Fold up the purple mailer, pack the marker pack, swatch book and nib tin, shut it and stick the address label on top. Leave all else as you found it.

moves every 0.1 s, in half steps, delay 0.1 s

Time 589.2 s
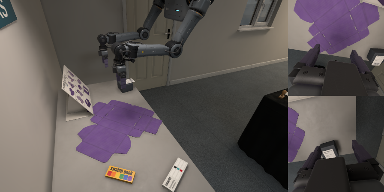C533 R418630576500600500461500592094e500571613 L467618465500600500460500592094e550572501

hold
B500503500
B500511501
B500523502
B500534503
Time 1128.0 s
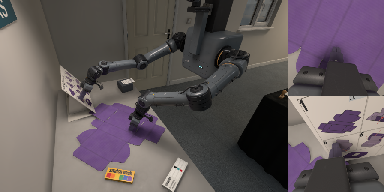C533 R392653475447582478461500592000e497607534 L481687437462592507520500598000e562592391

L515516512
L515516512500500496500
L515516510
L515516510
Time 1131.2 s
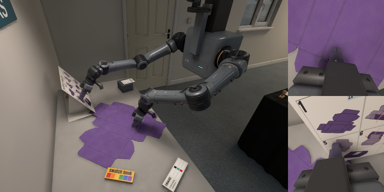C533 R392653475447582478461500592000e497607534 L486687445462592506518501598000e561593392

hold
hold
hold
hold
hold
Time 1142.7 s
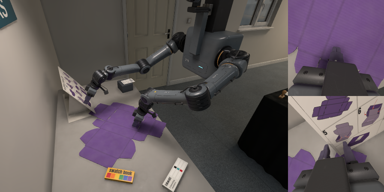C533 R402656472446584494489500599041e502615533 L486687445462592507518500598000e561593392

R480500492
R483500493
R483504498 L507516501
R481504503 L509520500
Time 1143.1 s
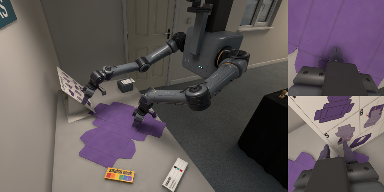C533 R399656470446584495491500600041e500609528 L486687445462592507518500598000e561593392

R481504508 L512522501
R480504509 L513524500
R478500509 L515526499
R479498511 L516528501
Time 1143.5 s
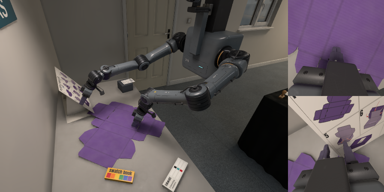C533 R396655469446584494489501599042e498604525 L485687445461592507518500598000e561593392

R482498509
R485498510501504502500
R489500510
hold
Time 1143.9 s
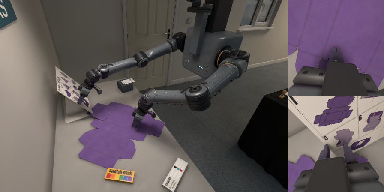C533 R392654469447584493489501599042e497597522 L485687445461592507518500598000e561593392

hold
R498502508
hold
hold
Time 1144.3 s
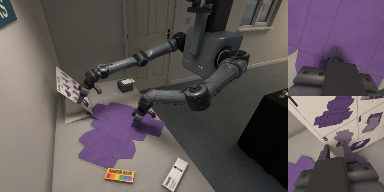C533 R392654469446584494489501599042e497595521 L485687445461592507518500598000e561593392

hold
hold
hold
R498502510
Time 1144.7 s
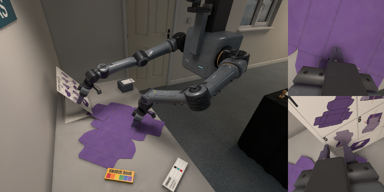C533 R392654469446584494489500599042e497595521 L485687445461592507518500598000e561593392

hold
L520526503
R499504507500504500500
L521526505
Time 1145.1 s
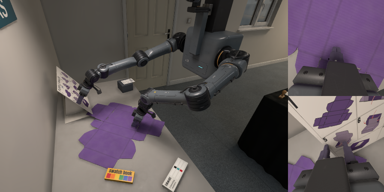C533 R391654469446584494489500599042e497595521 L485687445461592507518500598000e561593392

hold
L522526507
hold
R498502510501504502500e497484495 L523528508
Re497482495
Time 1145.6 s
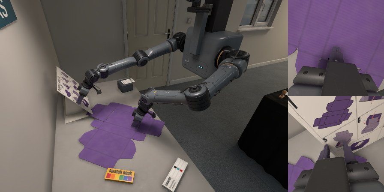C533 R391654469446584494490501599042e497594520 L485687445460592506517501598000e561593392

L521528509501500493500
L522528511
hold
R500504509 L523526513
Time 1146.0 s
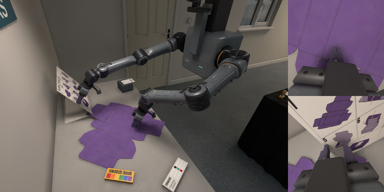C533 R391653469446584495490500600042e497592520 L485687445461592506517501599000e561593393

hold
L523528513
R499504512e499500494 L523528513
R499504512500504500500e501498493
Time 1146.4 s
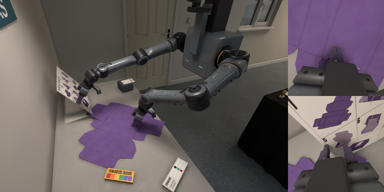C533 R391653469446584495491500600042e497592519 L486687446461592506517501599000e561593393

Re500500496 L524528515
hold
L524528515
L524528515
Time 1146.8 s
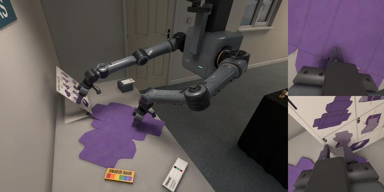C533 R391653469446584494491501600042e497592519 L486687446460592506517501599000e561593393

L524528515
L524528515
R499504512 L524528515
R499504514501506502500 L524528515
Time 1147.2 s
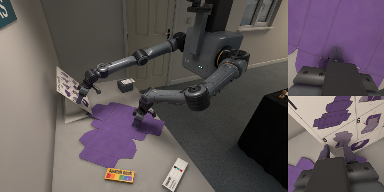C533 R391653469446584494491501600042e497592519 L486687446460592506517501599000e561593393

L524528515
L525528516
hold
L522528516
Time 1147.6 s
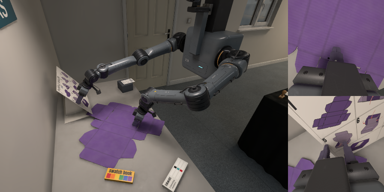C533 R391653469446584495492501600042e497592519 L486687447460592506517501599000e561594393

L522528516
L522528516
R499506514 L522528516
L522528516
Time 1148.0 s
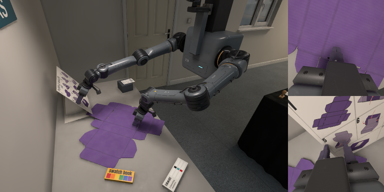C533 R391653469446584495492501600042e497592519 L487687447461592506517501599000e561594393

L525528516
hold
R501506515502506499500 L524528515
L522528516
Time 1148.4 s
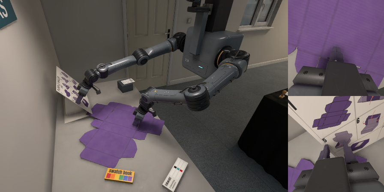C533 R390653469446584495492501600042e497591519 L487687448461592506517501599000e561594393

hold
L522528516502500495500
Re504510498 L522528516
R499504516 L524528515
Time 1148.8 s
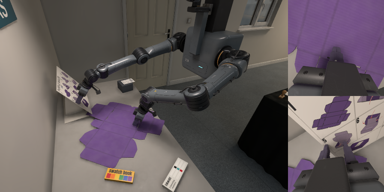C533 R390653470446584495493501600042e497589517 L487687448460592505516501599000e561594393

L525528516
hold
hold
L522528516
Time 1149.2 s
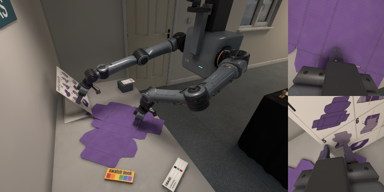C533 R390653470446584495493501600042e497591517 L487687449460591505516501599000e561594393

L523528517
hold
hold
L524528515
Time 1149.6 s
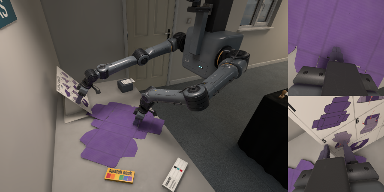C533 R390653470446584496493501600042e497591517 L487687449460592505516501599000e561594394

L524528515
hold
hold
hold
hold
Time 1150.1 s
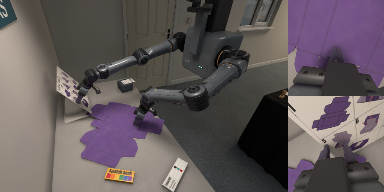C533 R390653470446584496493501600042e497591517 L488687450460591505516501599000e561594394

hold
L523528513
L524528515
R502504512501504502500 L525528516
L525528516
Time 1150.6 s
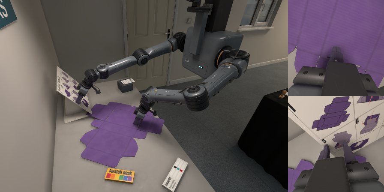C533 R390653470446584496493501600042e497591517 L488687450460591505516501599000e561594394

L525528516
L525528516
L525528516502500492500
R504504512 L525528516
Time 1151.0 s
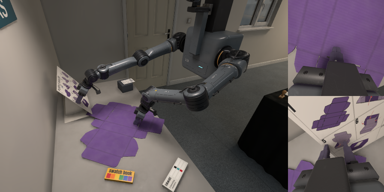C533 R390653470446584496494501600042e498593518 L488687451460592505516501599000e561595394

L525528516
R504506512 L525528516
L525528516
R504504512 L525528516
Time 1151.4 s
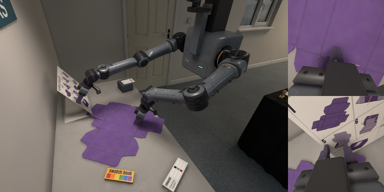C533 R390653471446584496494501600041e498596519 L489687451461592505515501599000e560595394

L526528516
L526528516
hold
R503504510500504500500 L525528514
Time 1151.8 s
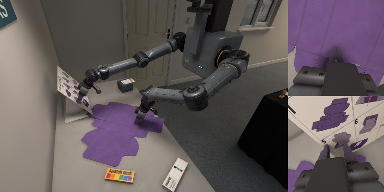C533 R391653471446584496494500600041e498597520 L489687452460592505515501599000e560595394

L526528516
L526526516
R506504511 L525528516
L525528516
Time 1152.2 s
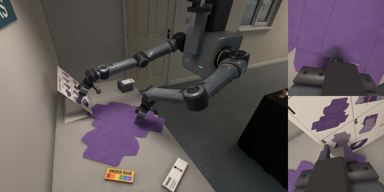C533 R391653471446584497495501600041e498597520 L490687453461592505515501599000e560595394

L525526516
L525526516
R505504509 L524526515
L525526516
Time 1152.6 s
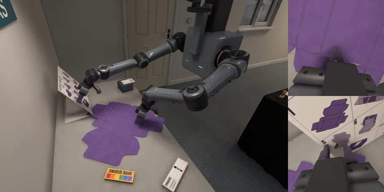C533 R391653472446584497495501600041e498599521 L490687453461592505515501599000e560595395

L525526516
R504506507 L525526516
hold
L525526516
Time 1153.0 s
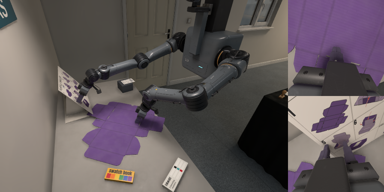C533 R391653472446584497495501600041e498600522 L491687454461592505515501599000e560595395

R505506509 L526526516
R506506508 L526526516
R506506508
L524526515
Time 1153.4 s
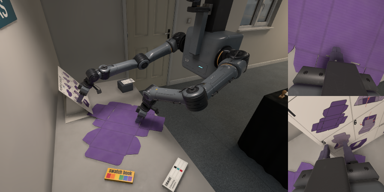C533 R391653472446584497495501600041e498601522 L491687455461592505515501599000e560596395

L524526515502500495500
R505504509e503504494 L525526516
Re503504494 L525526516
L525526516
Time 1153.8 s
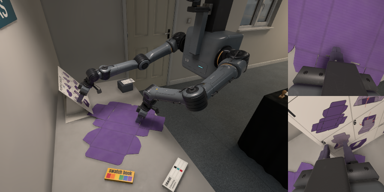C533 R392653472446584497495501600041e499602522 L492687456460592505515501599000e560596395

R504506507502502499500
R506506508 L525526516
hold
R505506509501502502500 L525526516
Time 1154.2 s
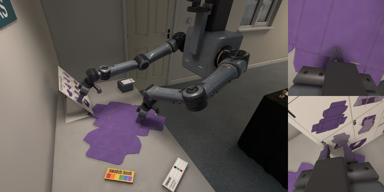C533 R392653472446584497496501600041e499602522 L492687456460592505515501599000e560596395

L525526516
R506508508 L525526516
L525526516
L525526516
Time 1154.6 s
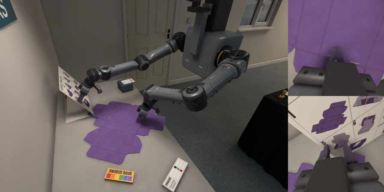C533 R392653472445584497496500600041e500604522 L493687457460592505515501599000e560596396

R505506509 L525526516e497506506
R506506508 L525526516
hold
L524526515
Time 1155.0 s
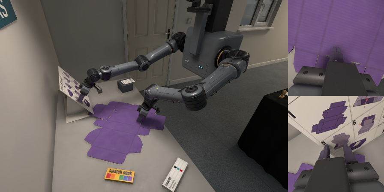C533 R392653473445584497496500600041e500605523 L493687458460592505515501599000e559596396

R505506509 L524526515
L525526516
hold
R505506509 L524526515
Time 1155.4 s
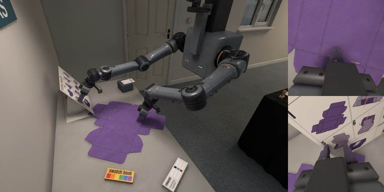C533 R393653473445584497496500600041e500605523 L494687458460592505515501599000e559596396

R505506509502504499500 L524526515
R505506509 L525526516
R505506509500502500500
L524526515
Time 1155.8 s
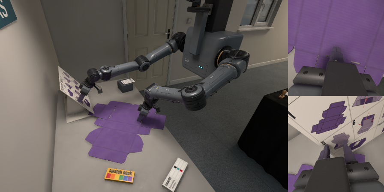C533 R393652473445584498497500600041e500605523 L494687459460592505515501599000e559596396

L524526515
hold
hold
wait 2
L522526511
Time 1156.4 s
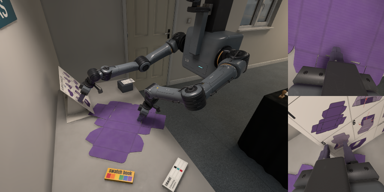C533 R393653473445584498497501600041e500606523 L494687459460592505515501599000e559596397

hold
hold
hold
hold
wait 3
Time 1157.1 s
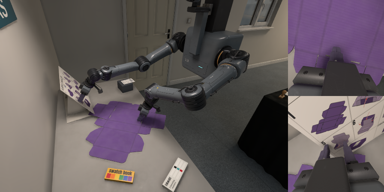C533 R393653473445584498497501600041e500606523 L495687460461592505515501599000e559596397

hold
hold
hold
L520526508502500495500
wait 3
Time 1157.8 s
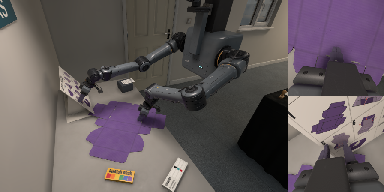C533 R393653473445584498496501600042e500606523 L495687460461592505514501599000e559596396

hold
hold
hold
hold
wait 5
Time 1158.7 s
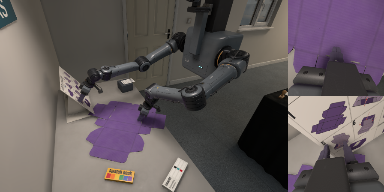C533 R393653473445584498496501600042e500606523 L495687460461592505514500599000e559596396

hold
hold
hold
hold
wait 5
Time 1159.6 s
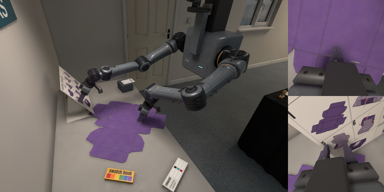C533 R393653473445584498497501600042e500606523 L495687460461592505514500599000e559596396

hold
hold
hold
hold
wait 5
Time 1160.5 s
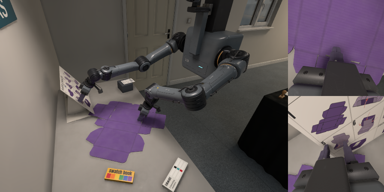C533 R393653473445584498497501600042e500606523 L495687460461592505514500599000e559596396

hold
hold
hold
hold
L517526507
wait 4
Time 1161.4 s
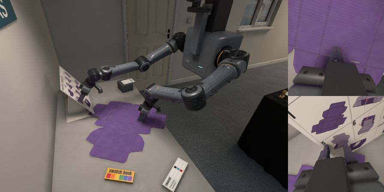C533 R393653473445584498497501600041e500606523 L495687460461592505514500599000e559596397

hold
hold
hold
hold
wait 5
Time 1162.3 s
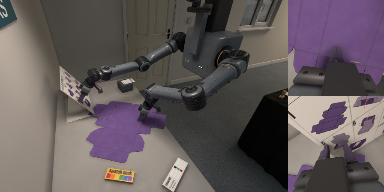C533 R393653473445584498497501600042e500606523 L495687460461592505514500599000e559596397

hold
hold
hold
hold
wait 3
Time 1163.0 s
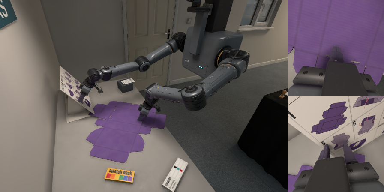C533 R393653473445584498497501600041e500606523 L495687460461592505514500599000e559596397

hold
hold
hold
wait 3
R504504507
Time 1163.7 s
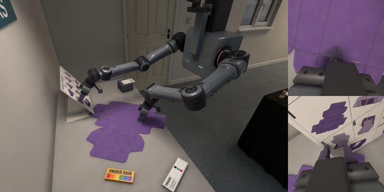C533 R393653473445584498497501600041e500606523 L495687460461592505514500599000e559596397

R512498510
R520492512
R522496502500502504500
R519502488499502512500
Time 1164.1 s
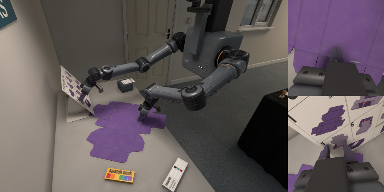C533 R395651475445584498497500600041e501610526 L495687460461592505515500599000e559596397

R516506478500502518500
R515506476500502518500
R516504478499500516500
R516504483501500515500
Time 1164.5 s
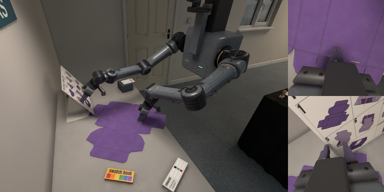C533 R397651471437578499499500600041e504615527 L495687460461592505515500599000e559596397

R511504492
R506504499
R504504503500500500500
hold
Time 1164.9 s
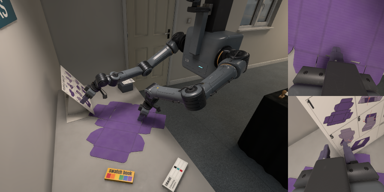C533 R399651467431572499499500600041e505617528 L495687460461592505515500599000e559596397

hold
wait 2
R503502505
hold
hold
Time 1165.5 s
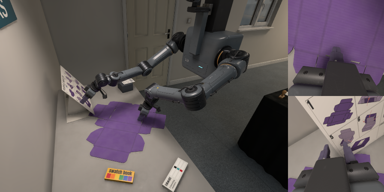C533 R398651468431572499499500600041e505617528 L495687460461592505515500599000e559596397

hold
hold
hold
hold
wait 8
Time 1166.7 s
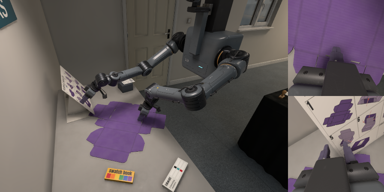C533 R398651468431572499499500600041e505617528 L495687460461592505515500599000e559596397

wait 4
R497508499
R489514497
R486512499
R486512503
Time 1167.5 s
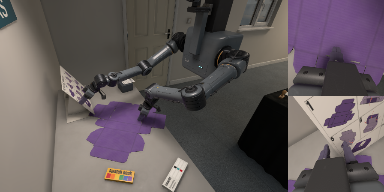C533 R397652467431572499499500600041e504615526 L495687460461592505515500599000e559596397

R488512504
R491512505
R494510510
R494506510
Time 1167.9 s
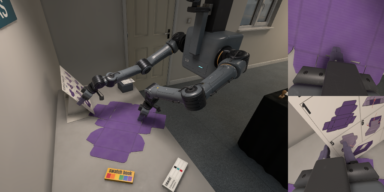C533 R393654467431572499499500600041e503611523 L495687460461592505515500599000e559596397

R493504508
R491500505
R488498504
R485496506
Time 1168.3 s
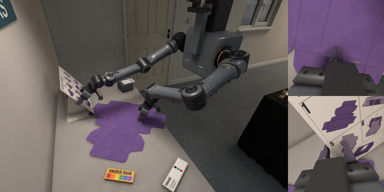C533 R391654467431572499499500600042e502608521 L495687460461592506514500599000e559596397

R483496507
R483496507
hold
hold
